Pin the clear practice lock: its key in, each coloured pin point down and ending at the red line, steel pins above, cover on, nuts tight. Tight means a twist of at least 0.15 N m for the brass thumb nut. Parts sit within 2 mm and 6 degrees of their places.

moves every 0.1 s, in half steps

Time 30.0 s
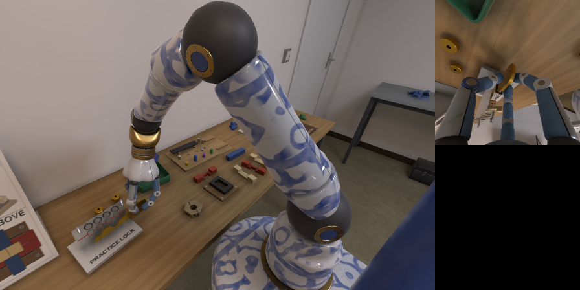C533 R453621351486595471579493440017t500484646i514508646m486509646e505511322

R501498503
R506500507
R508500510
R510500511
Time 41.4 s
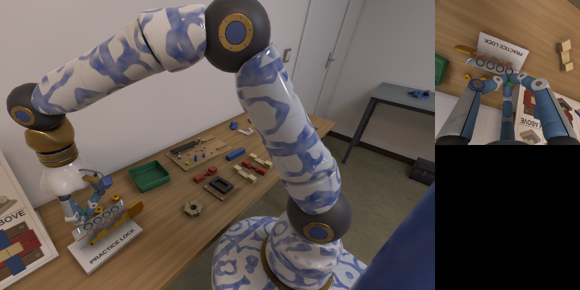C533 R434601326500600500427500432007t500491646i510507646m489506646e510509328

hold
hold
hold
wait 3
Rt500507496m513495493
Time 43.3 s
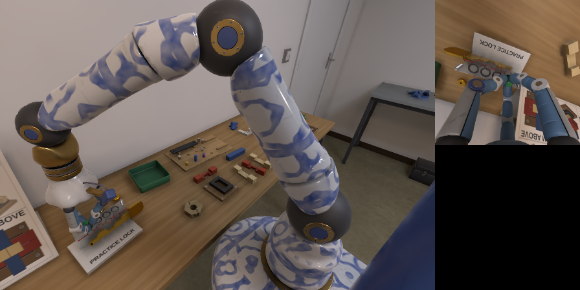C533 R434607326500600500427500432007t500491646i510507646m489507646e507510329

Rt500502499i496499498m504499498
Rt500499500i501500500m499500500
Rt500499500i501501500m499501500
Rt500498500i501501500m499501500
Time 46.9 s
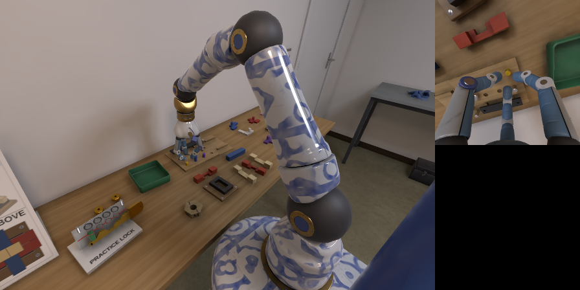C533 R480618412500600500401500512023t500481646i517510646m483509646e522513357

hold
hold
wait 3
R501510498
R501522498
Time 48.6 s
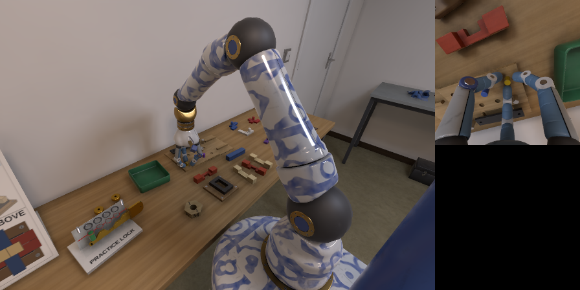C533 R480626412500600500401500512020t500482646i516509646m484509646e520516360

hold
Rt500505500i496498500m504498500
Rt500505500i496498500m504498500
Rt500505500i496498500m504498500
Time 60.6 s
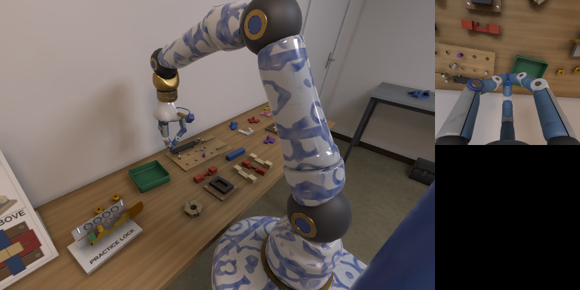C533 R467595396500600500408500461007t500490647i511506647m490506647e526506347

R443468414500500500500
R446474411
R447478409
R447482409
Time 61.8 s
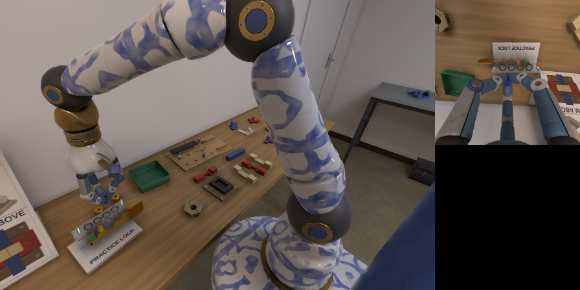C533 R441597336500600500408500461007t500490646i510506646m490506646e517505328

R494528480
R498514495
R500502500
hold
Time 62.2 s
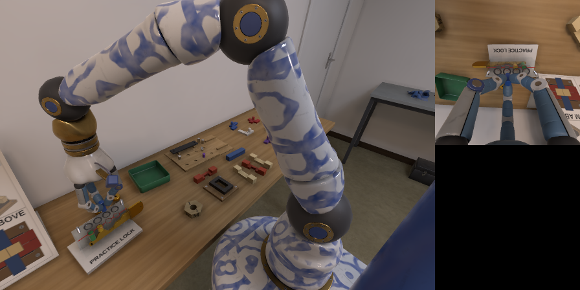C533 R440600334500600500408500461007t500490646i510506646m490506646e515506328

hold
hold
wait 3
R502512501
R504524502
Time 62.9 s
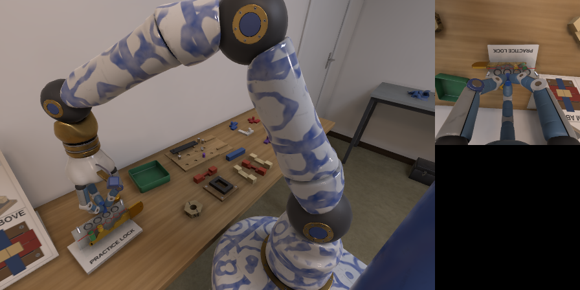C533 R440601334500600500408500461007t500490646i510506646m490506646e515506328

R501526503
R502522501
R500520500
R500518500
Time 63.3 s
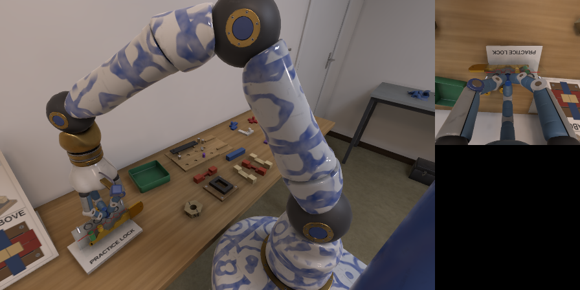C533 R440606334500600500408500461007t500490646i510506646m490506646e513507329

R500512500
hold
hold
Rt500507497i490495495m509495495
Rt500502499i497498498m503498498
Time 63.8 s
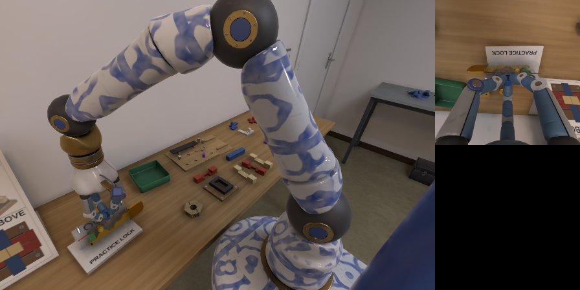C533 R440607334500600500408500461007t500490647i510506647m490506646e512507329

Rt500499500i501500500m499500500
Rt500499500i501500500m499501500
Rt500498500i501501500m499501500
Rt500498500i502501500m498501500
Rt500493500i505503500m495503500
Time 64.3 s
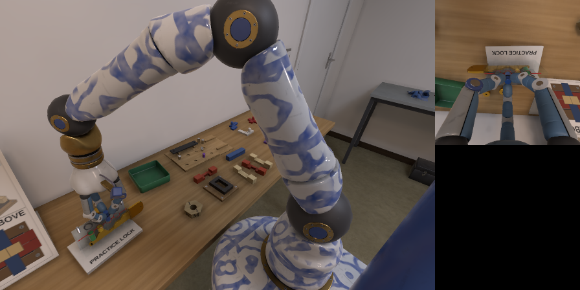C533 R440607334500600500408500461012t500487647i512507647m488507647e512507329

Rt500493500i506503500m495503500
Rt500494500i504502500
hold
R502496501
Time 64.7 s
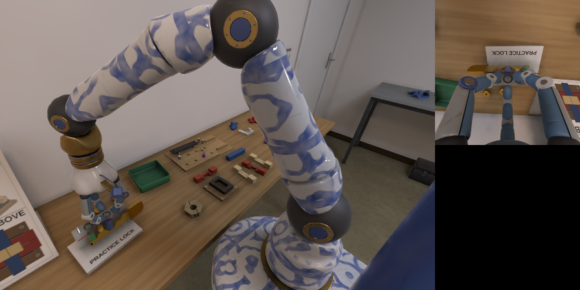C533 R440607334500600500408500461024t500480647i517510647m483510647e512507329

R502478501
R503458503t500501500
R523454522500502500500
R543464544500506500500
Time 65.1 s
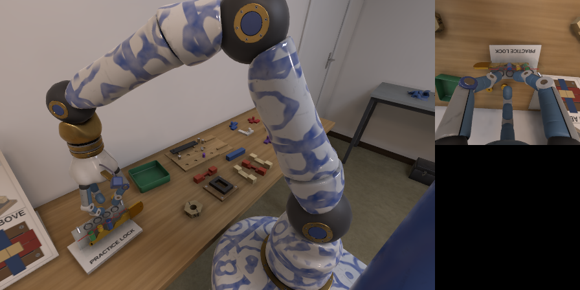C533 R442600336500600500408500462024t500480647i517510647m483510647e517505329

R560476561500508500500
R565486568501508498500
R567492573501508498500
R566496577500510500500
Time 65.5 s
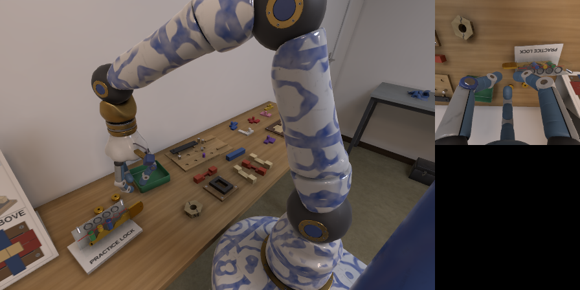C533 R456597351500600500405500468024t500481647i517510647m483510647e527501329

R562502580500510500500
R559506582501510498500
R554508583501508498500
R554510583501508498500
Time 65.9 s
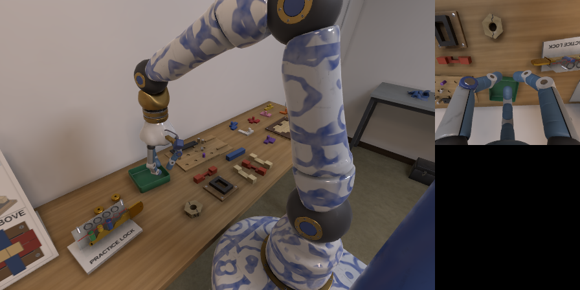C533 R468598367500600500403499474024t500481647i517510647m483510647e532500332

R553512584501510498500
R551514585500510500500
R548516586500510500500
R548518586503510499500
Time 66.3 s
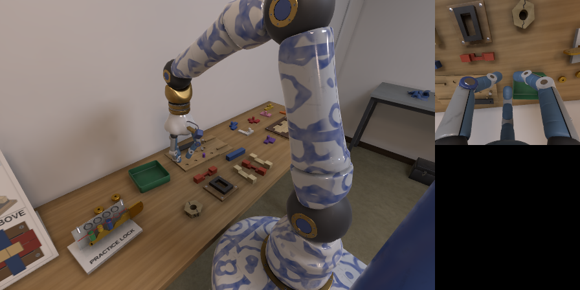C533 R481601389500600499402500482024t500481647i517510647m483510647e533501339

R543522588503508499500
R538524588500508500500
R536528589500510500500e484526550
R534532589502510501500
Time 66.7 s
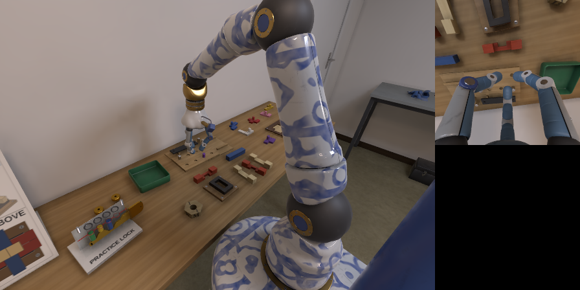C533 R489606409500600499401500489024t500481647i517510647m483510647e530506350

R528532586503508499500
R526532581503508499500
R518536552
R509534524502502501500
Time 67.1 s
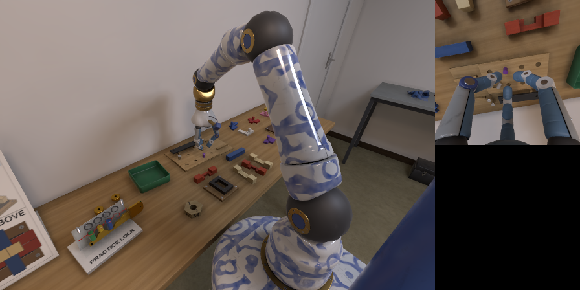C533 R495614425500600499400500494024t500481647i517510647m483510647e528514362

R503520508
hold
hold
hold
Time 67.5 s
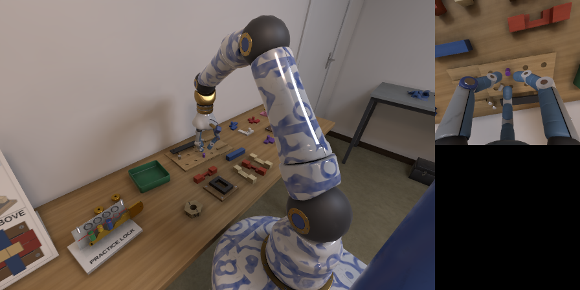C533 R495617426500600500400500494024t500481647i517510647m483510647e527515363

hold
hold
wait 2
R500512500
R498524499
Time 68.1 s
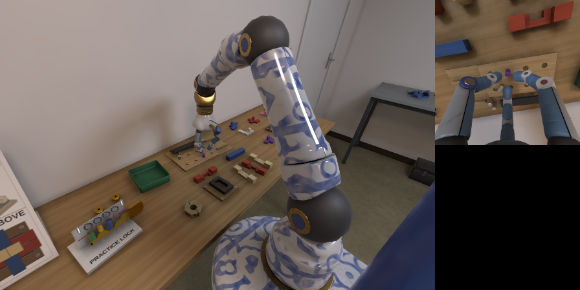C533 R495618426500600500400500494024t500481647i517510647m483510647e527515363

R498530499
R500532500
R500526500
R500518500
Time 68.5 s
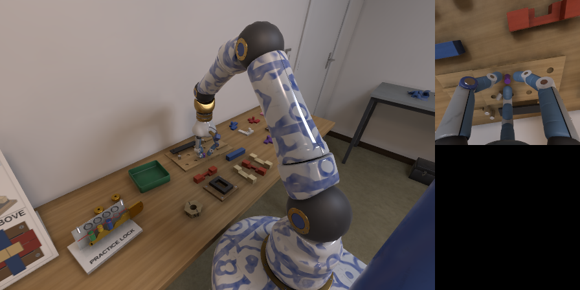C533 R495624426500600500400500494024t500481647i517510647m483510647e526517366

hold
hold
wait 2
R500500500t500503500i497499500m502498500
Rt500505500i496497500m504497500
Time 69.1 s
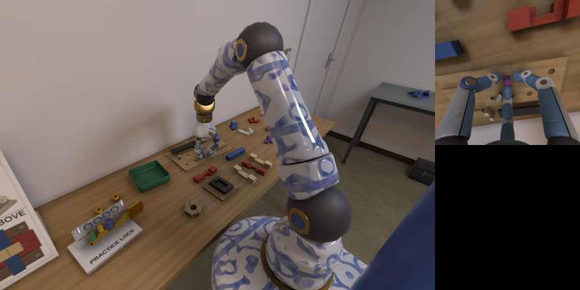C533 R495625426500600500400500494021t500482647i516510647m484509647e526518366

Rt500505500i496497500m504497500
Rt500505500i495497500m505497500
Rt500505500i495498500m505498500
Rt500505500i495497500m505498500
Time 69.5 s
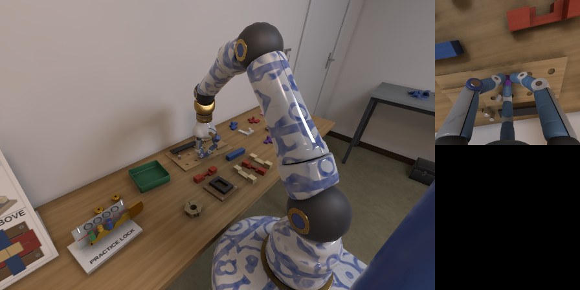C533 R495625426500600500400500494010t500488647i511507647m488507647e526518366

Rt500501499i498499499m502499499
Rt500504497i494496496m506496496
Rt500508495i489494493m511493493
Rt500510495i487493492m513493492
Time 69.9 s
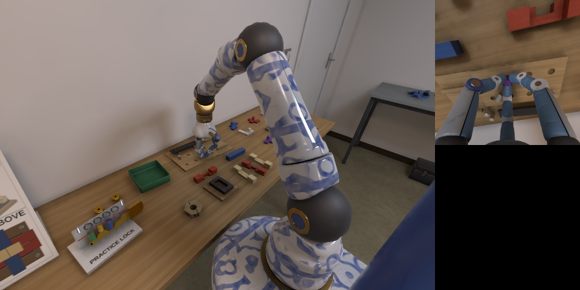C533 R495625426500600500400500494007t500489646i510506646m489506646e526518366

R500496500m512493493
R500478500
R499456497
R491442482
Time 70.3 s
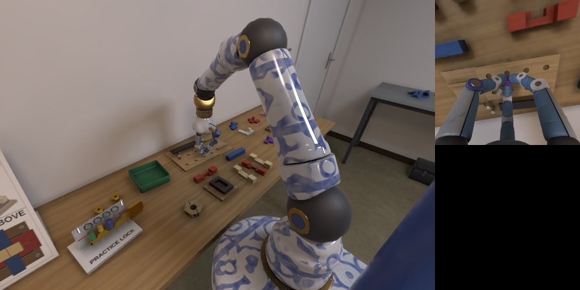C533 R495619425500600500400500495007t500489646i510506646m490506646e527516364

R480434467
R468436450
R460442435
R457446427
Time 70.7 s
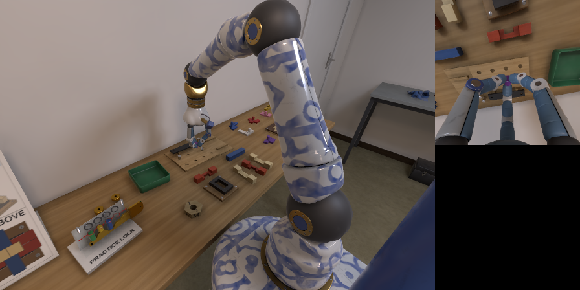C533 R487605413500600501400500494007t500489646i510506646m490506646e528509354

R456448424
R453454425
R452462423
R451470420
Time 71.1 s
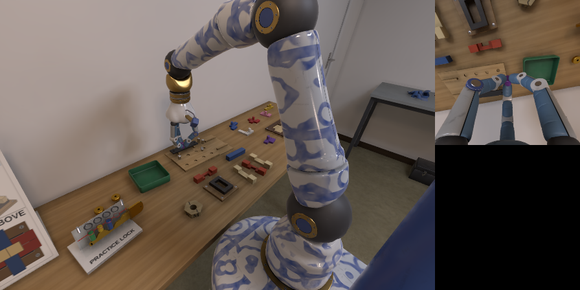C533 R477596396500600501400500494007t500489646i510506646m490506646e529503343

R451474416
R448478416
R448480416
R449486415
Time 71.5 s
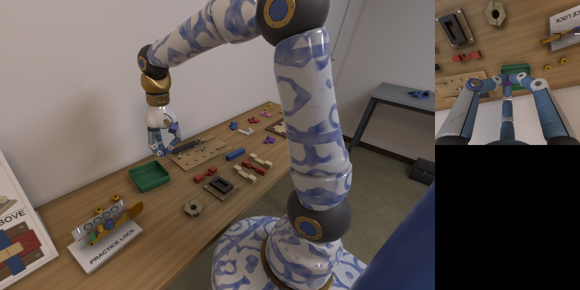C533 R466591377500600500400500495007t500489646i510506646m490506646e529501335

R449490415
R449496415500500500500
R447502414
R448512416
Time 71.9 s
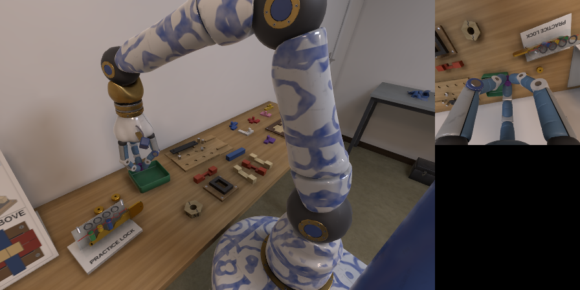C533 R455591357500600501400500495007t500489646i510506646m490506646e526501330

R450520417
R451524420
R457528427
R472532452
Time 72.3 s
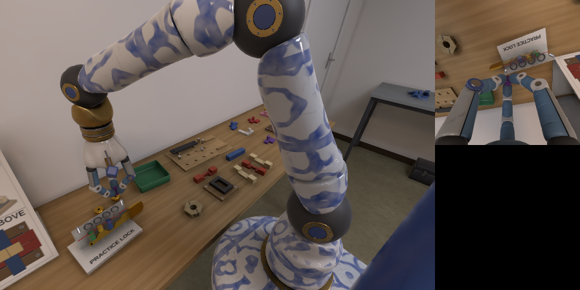C533 R445597341500600500400500495007t500489646i510506646m490506646e519503328

R485532475
R495520491
hold
hold
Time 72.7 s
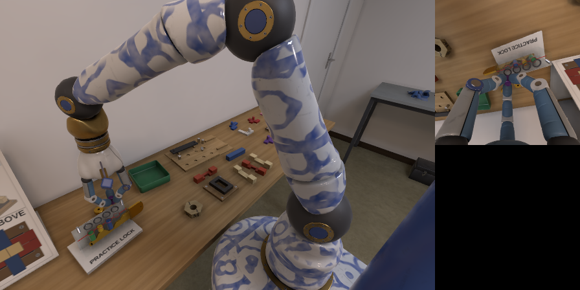C533 R443601339500600500400500495007t500489646i510506646m490506646e517505327

hold
hold
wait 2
R500510500
R500520500
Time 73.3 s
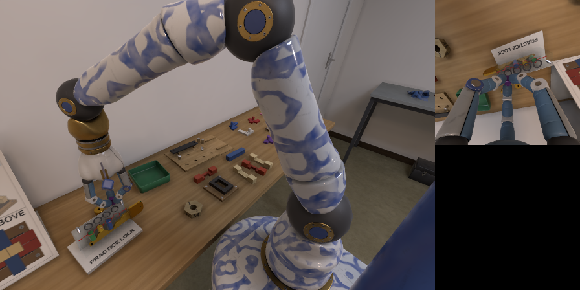C533 R444602339500600500400500495007t500489646i510506646m490506646e516505328

R500524500
R500520500
R500516500
R500514500
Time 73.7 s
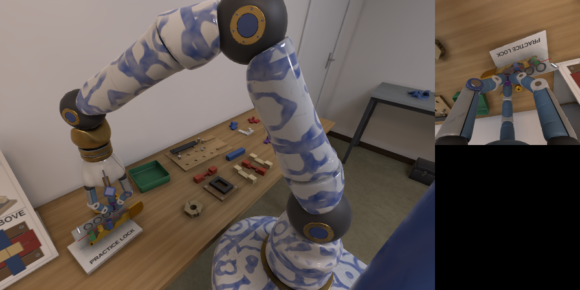C533 R443606339500600500400500495007t500489646i510506646m490506646e515506328

R500510500
hold
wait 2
Rt500504498i494497497m506496497
Rt500501500i499500500m501500500
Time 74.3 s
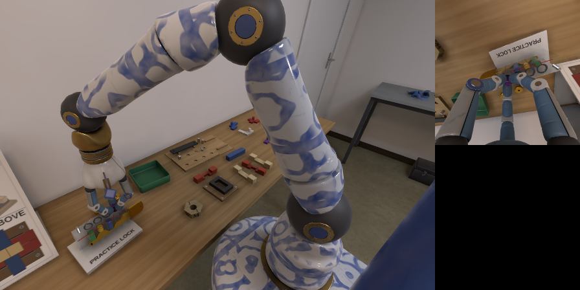C533 R443607339500600500400500495007t500489646i510506646m489506646e514506328

Rt500499500i501500500m499500500
Rt500499500i501501500m499501500
Rt500498499i502501499m498501499
Rt500497499i502501499m498501499
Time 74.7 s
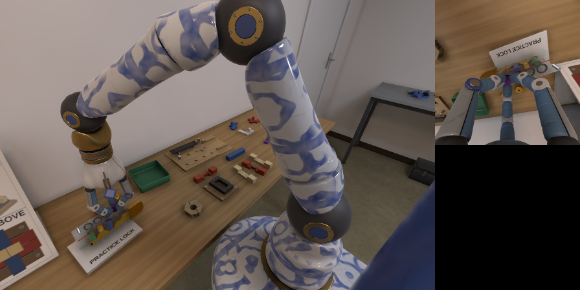C533 R443607339500600500400500495011t500487646i512507647m488507647e514506328

Rt500494500i504503500m495503500
hold
hold
Ri502501500m499501500
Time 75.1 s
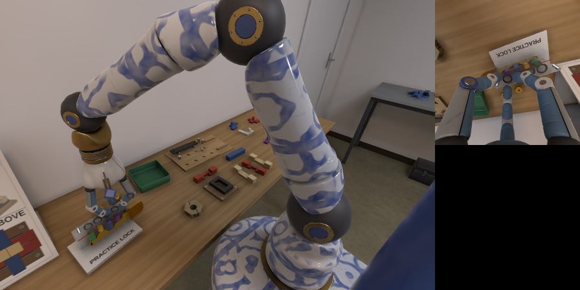C533 R443607339500600500400500495022t500481646i516509646m483509646e514506328

R500486500t500499500
R500466500
R508456517
R516458547500496500500
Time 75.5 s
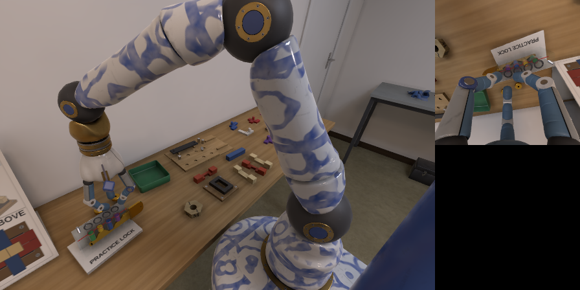C533 R444601340500600500400500495023t500481646i517510646m483510646e517505328

R525468574500490500500
R531482589500488500500
R533494595500488500500
R535500596500488500500
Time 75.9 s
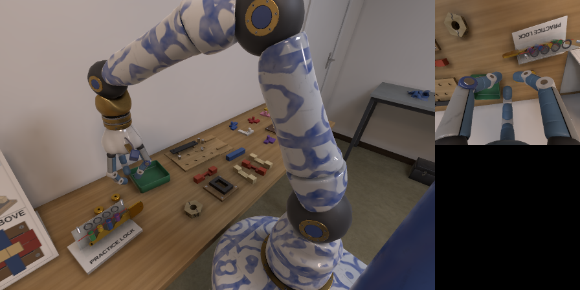C533 R450597358499600500401499486023t500481646i517510646m483510646e521504333

R535506596501490498500
R532510597501490498500
R533514595500488500500
R535518596500488500500
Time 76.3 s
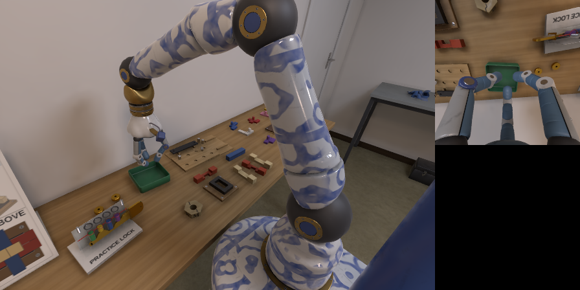C533 R457599380500600499403500478023t500481646i517510646m483510646e522506341

R533520595502488501500
R531524594502488501500e493522539
R532528592500490500500
R531534589500490500500
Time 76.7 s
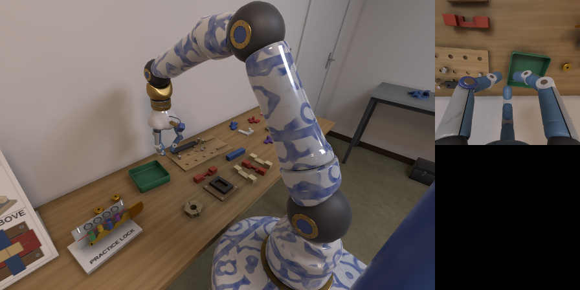C533 R465604401500600499405500469023t500481646i517510646m483510646e520511351

R532538588502490501500
R530538582502490501500
R523540564502492501500
R514540537
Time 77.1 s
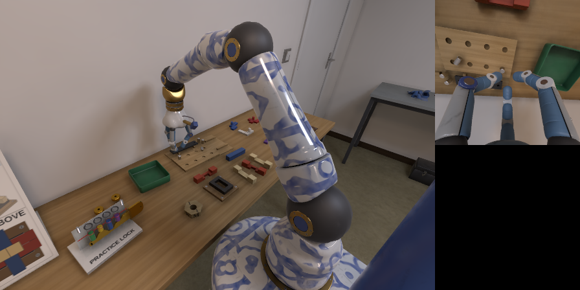C533 R471613419500600499407500462023t500481646i517510646m483510646e520519363

R506528516502498501500
R500512504
R500502500
hold
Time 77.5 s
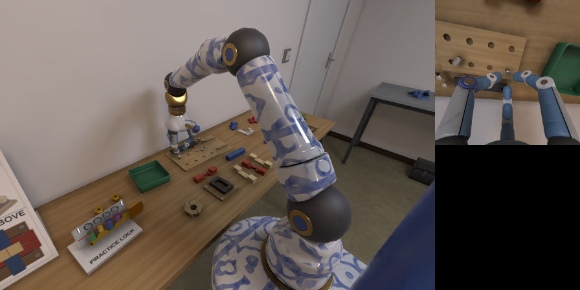C533 R471617421500600500408500461023t500481646i517510646m483510646e519521365

hold
hold
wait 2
R501510498
R501522498
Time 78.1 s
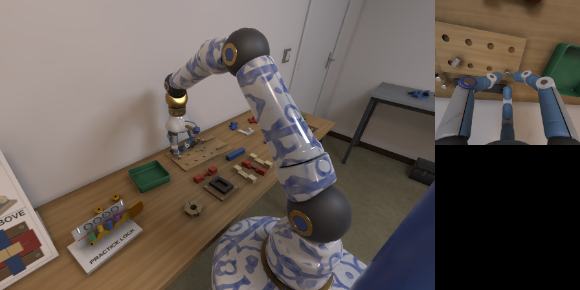C533 R471618420500600500408500461023t500481646i517510646m483510646e519521365

R500530500
R501534498
R501528498
R500516500
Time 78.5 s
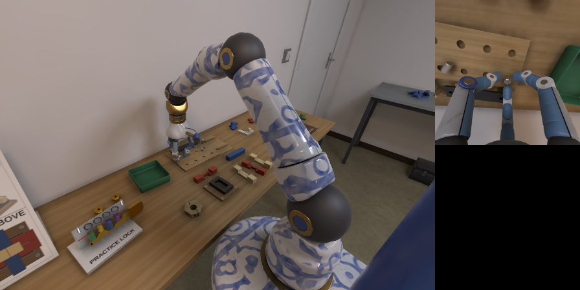C533 R471625420500600500408500461023t500481646i517510646m483510646e518523366

R500508500
hold
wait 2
Rt500504500i496498500m504498500
hold
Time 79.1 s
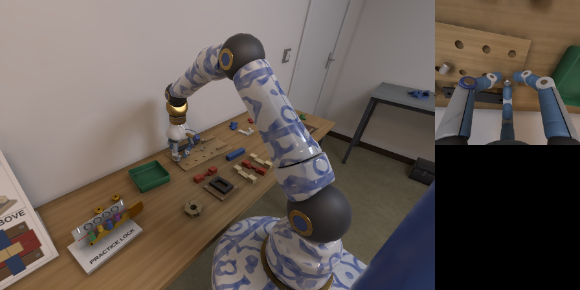C533 R471626420500600500408500461022t500481646i516510646m484510646e518523367

Rt500504500i496498500m504498500
Rt500504500i496497500m504497500
Rt500504500i496497500m504497500
Rt500504500i496497500m504497500
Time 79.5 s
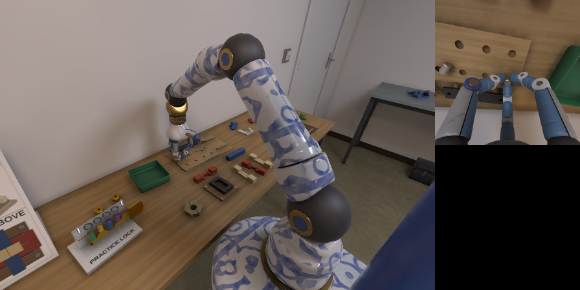C533 R471626420500600500408500461011t500487646i512507647m488507647e518523367

Rt500500501i495497500m501500500
Rt500503498i496498497m505497497
Rt500507496i492496494m510494494
hold
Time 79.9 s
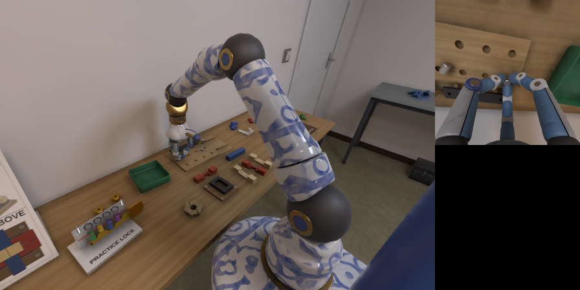C533 R471626420500600500408500461008t500488646i510505646m489506647e518523367

R500488500t500506497i493496496
R500466500
R493448490
R481440474
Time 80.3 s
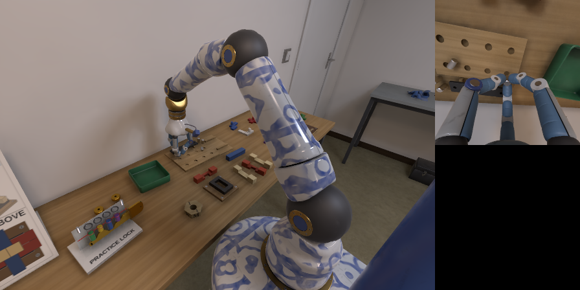C533 R471619420499600500408500461008t500488646i510505646m489506647e519521364

R467444456
R455452440
R450458428
R450462422
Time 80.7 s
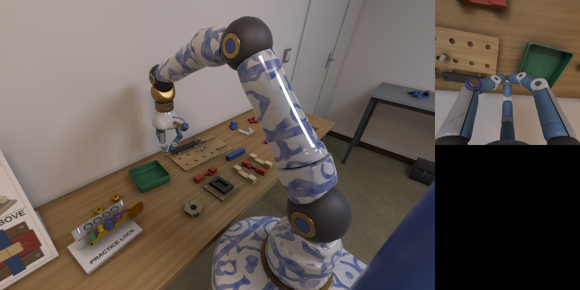C533 R462608407499600500408500461008t500488646i510505646m489506646e518515356

R454466419
R457470416
R459472413
R462476410
